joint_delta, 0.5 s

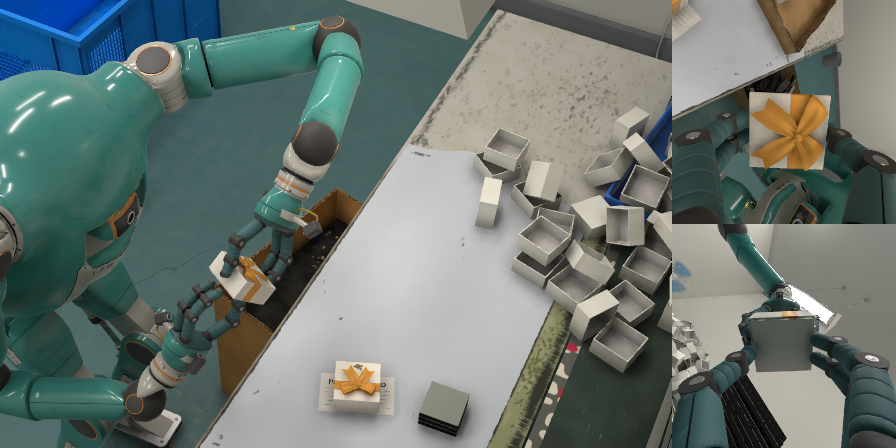R joints 20 10 -7 118 143 -47 -111, 408 -58 927, 34 62 71, -33 -62 71, 58, tips 0 -38 146, 12 36 147, -12 37 147. L joints 117 68 -69 115 -56 52 -44, 429 -25 958, -13 -71 -69, -32 -63 71, 71, tips 0 49 145, 12 -40 146, -12 -40 146. Torso joints 343. Camera 968 -868 2157, -28 62 -73, 89 45 4

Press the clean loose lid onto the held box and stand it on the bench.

R497500501499500497499502t500498500i500502500m500501500 L499503502499503503497485t500488500i500510499m500510499
